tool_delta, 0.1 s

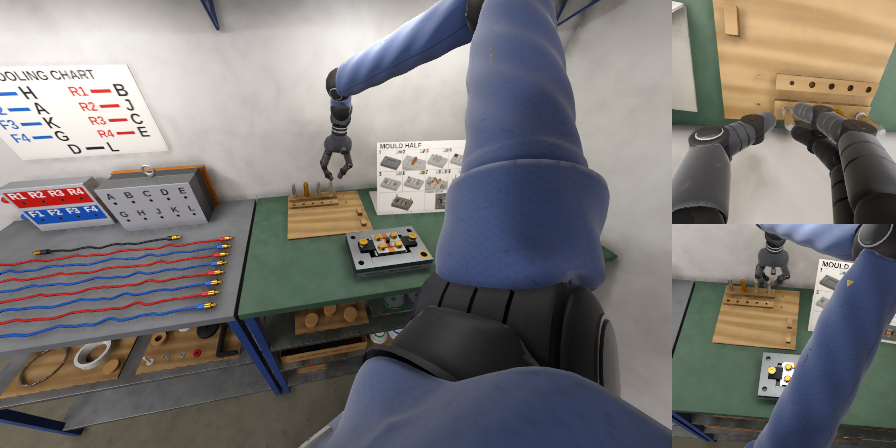R -4 467 878, -9 100 3, -98 -8 -19, 19, tips 0 -21 177, 15 20 178, -15 20 178. Base. Head -44 40. Camera 609, 0 65 76, 100 0 0

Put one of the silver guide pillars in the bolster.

R469507513499498503501t500500500i500500500m500500500 B500500500 E500500
